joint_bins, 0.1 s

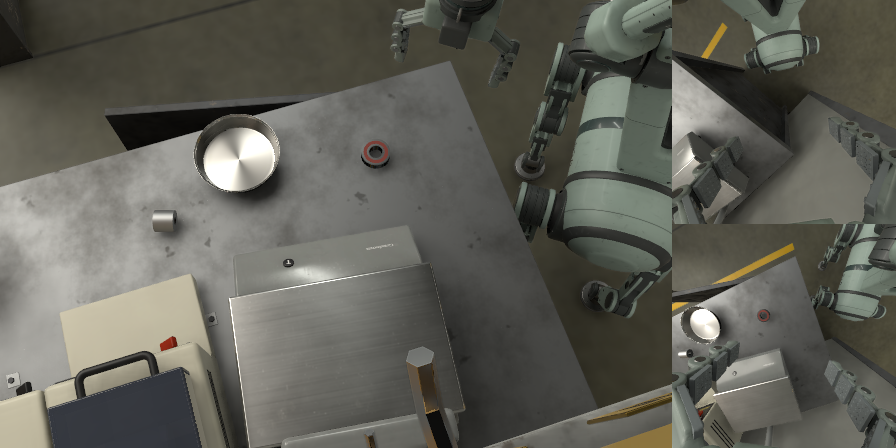R joints 160 -14 105 79 24 107 114, 338 -441 335, 0 0 -100, 0 100 0, 116. L joints 154 9 -110 74 -28 103 -119, 407 -29 301, 0 0 -100, 0 100 0, 116. Torso joints 265. Camera 872 -417 1169, -31 -11 -94, -31 95 -1

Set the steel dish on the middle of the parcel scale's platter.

128 128 128 128 128 128 128 167 128 128 128 128 128 128 128 255 128
